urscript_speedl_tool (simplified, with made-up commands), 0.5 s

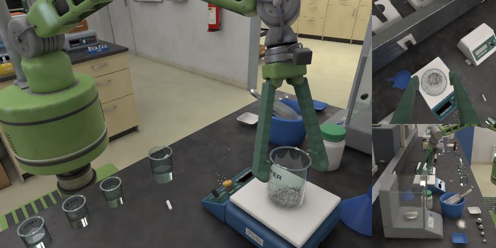R 194 368 441, 7 94 -34, -98 0 -20, 108. Camera 547, -3 49 87, 100 7 0

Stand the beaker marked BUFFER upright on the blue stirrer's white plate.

speedl(in_tool([-0.012, 0.002, -0.113, 0.00, 0.00, 0.00]), a=5)
rq_move(59)
